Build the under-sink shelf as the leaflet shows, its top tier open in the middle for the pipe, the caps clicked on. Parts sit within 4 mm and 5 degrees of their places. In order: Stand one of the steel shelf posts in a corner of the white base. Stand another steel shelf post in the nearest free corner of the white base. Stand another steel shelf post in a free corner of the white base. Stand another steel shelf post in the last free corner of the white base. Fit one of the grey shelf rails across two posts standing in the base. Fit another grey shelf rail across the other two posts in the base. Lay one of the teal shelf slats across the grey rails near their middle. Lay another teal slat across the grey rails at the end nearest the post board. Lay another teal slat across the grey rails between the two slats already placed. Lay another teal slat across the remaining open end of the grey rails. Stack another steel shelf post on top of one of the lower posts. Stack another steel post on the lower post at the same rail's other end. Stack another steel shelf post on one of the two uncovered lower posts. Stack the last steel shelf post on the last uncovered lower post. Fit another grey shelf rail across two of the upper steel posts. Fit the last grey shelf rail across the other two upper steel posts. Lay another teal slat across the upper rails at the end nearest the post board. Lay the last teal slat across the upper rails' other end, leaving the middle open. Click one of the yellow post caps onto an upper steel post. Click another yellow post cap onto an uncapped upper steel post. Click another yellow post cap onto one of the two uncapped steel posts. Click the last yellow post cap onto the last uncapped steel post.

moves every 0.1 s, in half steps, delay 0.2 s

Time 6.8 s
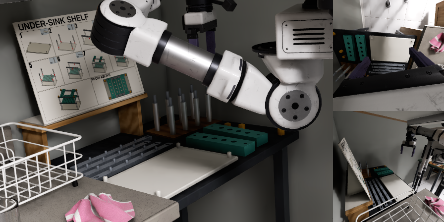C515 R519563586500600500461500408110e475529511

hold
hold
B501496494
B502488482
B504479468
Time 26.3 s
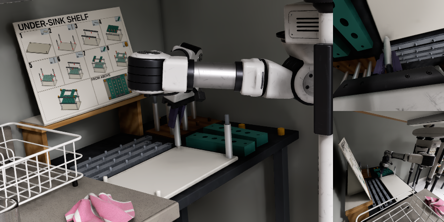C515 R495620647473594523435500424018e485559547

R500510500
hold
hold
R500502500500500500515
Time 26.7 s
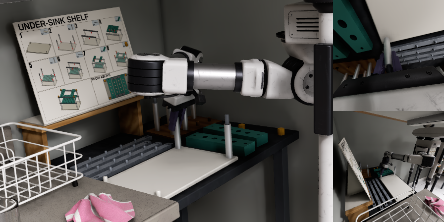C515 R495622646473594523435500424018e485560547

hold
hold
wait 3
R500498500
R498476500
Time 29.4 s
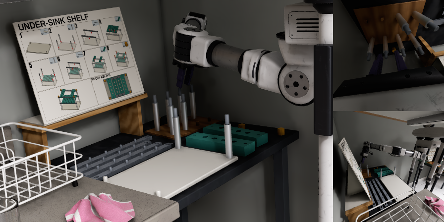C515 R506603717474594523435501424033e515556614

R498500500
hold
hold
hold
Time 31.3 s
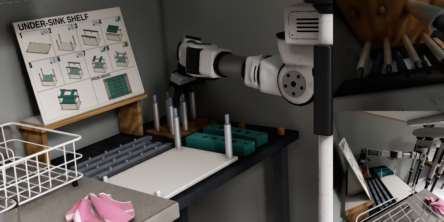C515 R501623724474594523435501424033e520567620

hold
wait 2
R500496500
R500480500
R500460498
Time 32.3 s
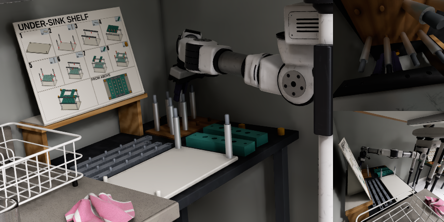C515 R502615723474594523435501424018e520563619

R472420445498488500500
R450446431500484500500e448474443
R435478418500480500500e438488430
R432502411500478498500
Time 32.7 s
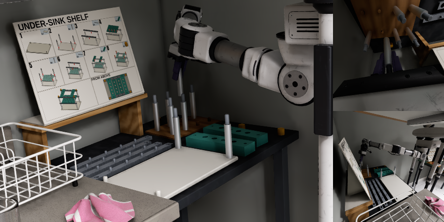C515 R501595715472594522439500421018e515551613

R434514406500478498500
R438518406498478500500
R440520406498478500500
R442520406500478498500
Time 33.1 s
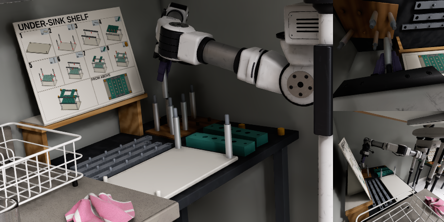C515 R487593697470594518452501412018e502550597

R444520403500478498500
R445520401498478500500
R447520401498476500500
R449520401500476500500
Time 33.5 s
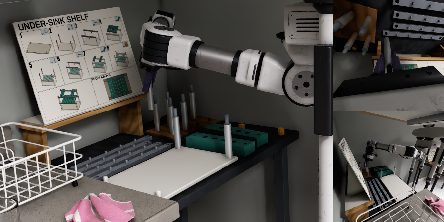C515 R474597676468594512467501406018e493550579

R451520399500478500500e481508416
R453520398500478498500e485512415
R457520398500478498500
R459520396498478500500
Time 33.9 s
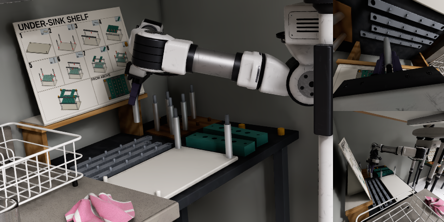C515 R463602655465594506483500401018e488550561

R461520396498478500500
R463520395500476500500
R465520393500476500500
R469520393500478500500
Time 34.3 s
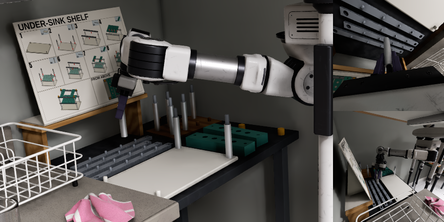C515 R454606633465594501499500400018e487551543

R471520392500478500500
R473520392498478498500e518512424
R475520392498478498500
R477520396500478500500
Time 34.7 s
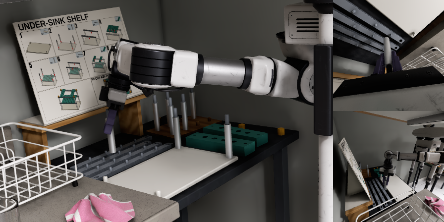C515 R447610610465594495516501401018e490552525

R483516413500482500500
R489510437500488500500
R494506464498494500500
R497502486
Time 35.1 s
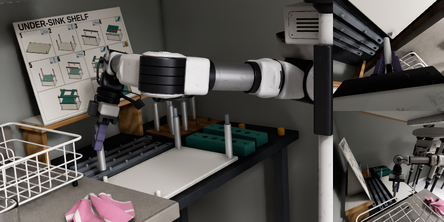C515 R443615588467594490531500405018e495554510

R500500496500498500500
R500500500
hold
hold
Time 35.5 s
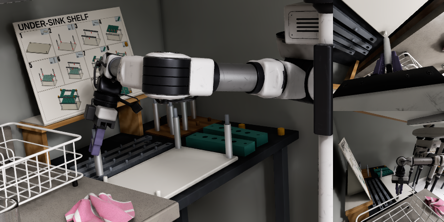C515 R442615584467594488534500406018e496554507

R500500500
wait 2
R502500502
R506502501
R510504503
R510506503
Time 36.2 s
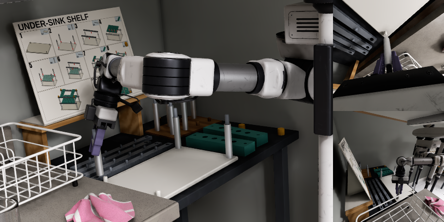C515 R442615584467594488534500406018e496554507

R508506503
R508506503
R506508503
R502510502
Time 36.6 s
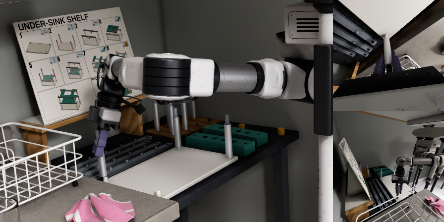C515 R444617584467594488534500406018e496555507

R500512500
R500512500
R500512500
R500510500
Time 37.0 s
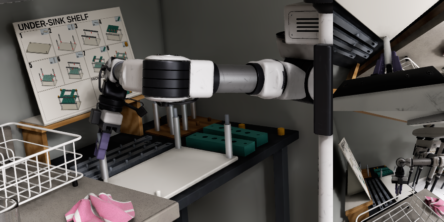C515 R445619585467594488534500406018e496555507

R500510498
R500510498
hold
hold
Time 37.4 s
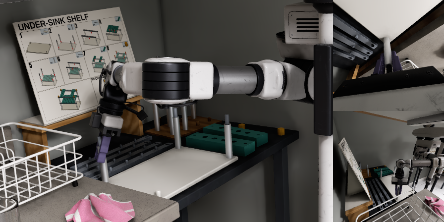C515 R445621585467594488534500406018e496557507

R500502500500500500515
hold
hold
hold
hold
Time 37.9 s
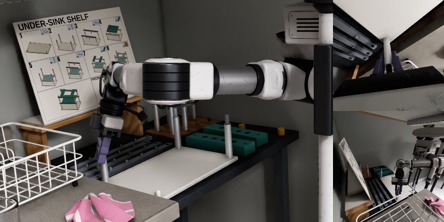C515 R445622584467594488534500406028e496557507

hold
R498488500
R498462500
R498434500
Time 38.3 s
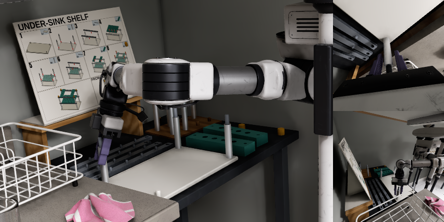C515 R445622584467594488534500406033e496557507

R500410498e508462501
R505406510500502500500
R520420536500504498500
R533444565501508494500
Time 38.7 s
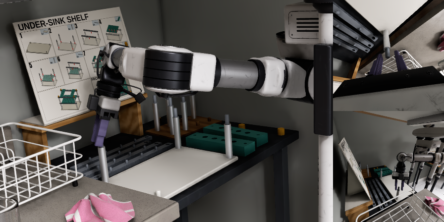C515 R445606585467594489534501406033e497551507

R545472588501512492500
R553494601501514492500
R557506605503514490500
R555508603503514490500
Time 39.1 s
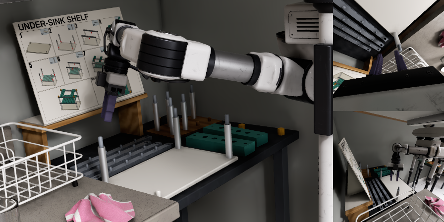C515 R451596597470595491529500404033e495545515

R555508603503514490500
R557508605501514492500
R557508605501514492500
R555506603503514492500
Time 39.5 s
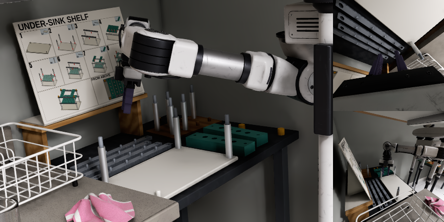C515 R464598622477597496517500402033e490546532

R555506601503514490500
R557506603501514490500
R557508603501514492500
R555508603501514492500
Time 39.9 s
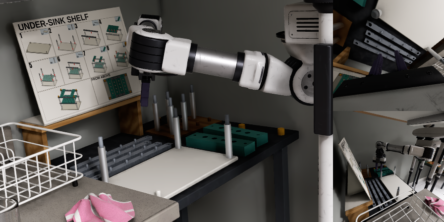C515 R476599644483599499507500400033e488547551

R555508603501514490500
R557506603501514490500
R557506603501514492500
R555506603501514492500
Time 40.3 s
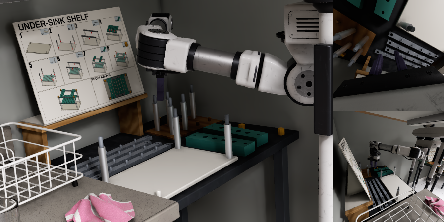C515 R488601666491600500497500400033e491550573

R555508603499514492500
R552508595499514492500
R542506578501510494500
R528502553502506496500
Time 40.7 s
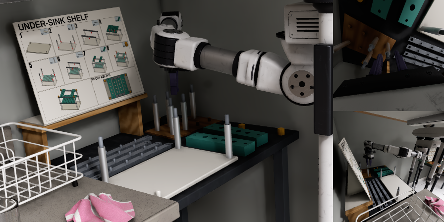C515 R500602688497600500486500401033e500553595

R513500527
R503500508500502500500
hold
hold
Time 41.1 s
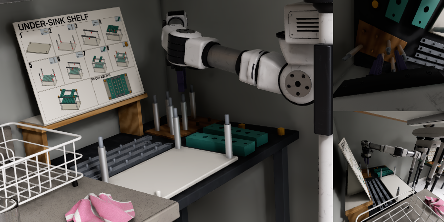C515 R506603697500600500482500402033e508555607

hold
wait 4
R500526500
R500554500
R500578500
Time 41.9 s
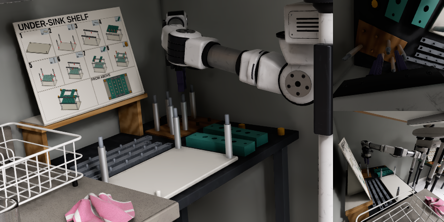C515 R505603697500600500482500402033e508555607

R500586500502500500500
R500570500
R500544500
R500518500
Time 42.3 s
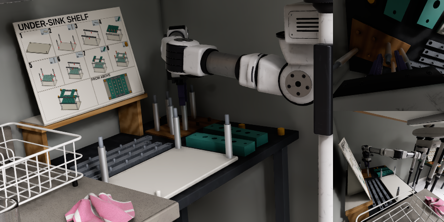C515 R505617697500600501482501402033e507562606

hold
R500500500
hold
R500500500500500500467
hold
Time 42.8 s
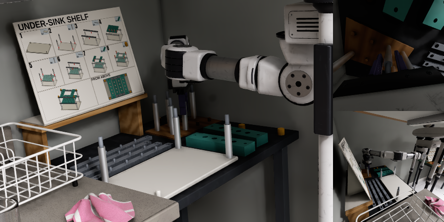C515 R505623697500600501482501402033e506565606

hold
hold
hold
hold
R500498500
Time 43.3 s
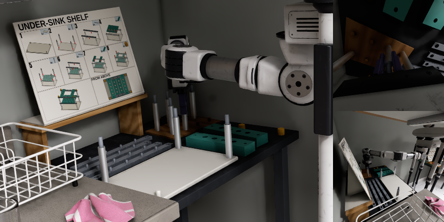C515 R505623697500600501482501402018e506565606

R500482500
R500460498
R500436482
R502424460
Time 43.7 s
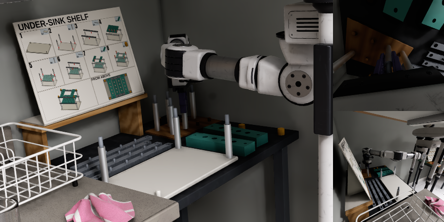C515 R505621697500600501482501402018e506564606

R504440427
R506468401e444484409
R504492387e443498397
R504502383498500498500
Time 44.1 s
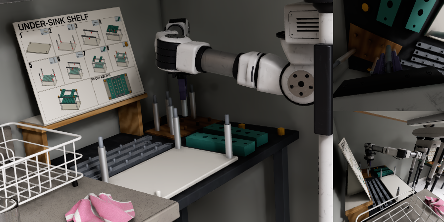C515 R506608686499600502482501402018e501557598

R502506383
R500508383
R496510384
R492508384
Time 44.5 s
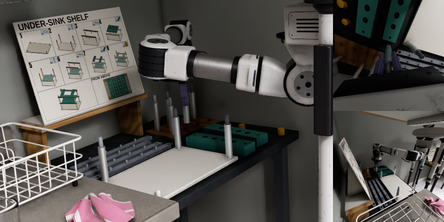C515 R506608662499600501482501402018e490556575

R490508384
R488508385
R484508385
R482508385
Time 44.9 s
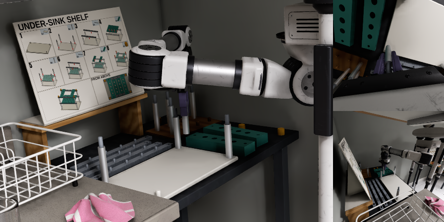C515 R504610637499600501482501402018e486557551

R480510385
R476508386
R472508388
R470508391
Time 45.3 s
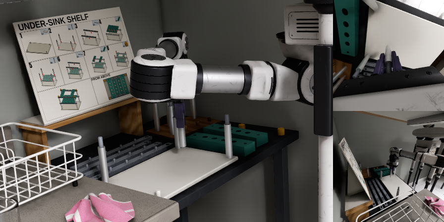C515 R500612613499600501482501402018e488558526

R468508391
R466508391
R462508391
R461508394e568520416
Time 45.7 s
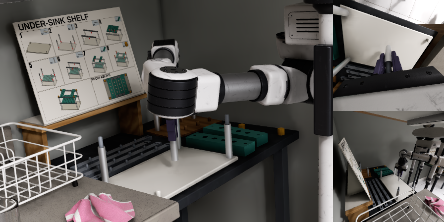C515 R494613589500600500482500402018e498561502

R459508394e569520426
R457508398e568518435
R463506415e553512454
R471504439
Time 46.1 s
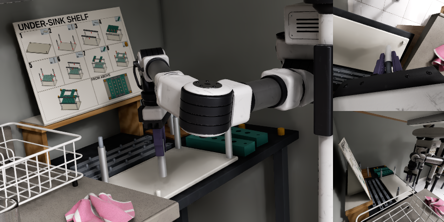C515 R486615566500600500482500402018e513566483

R483502468
R493502487
hold
hold
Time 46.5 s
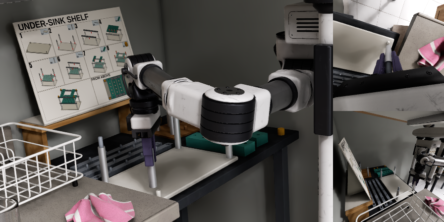C515 R481616555500600500482500402018e522568475

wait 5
R504502498
R508504497498500500500
R512504499
R512504499
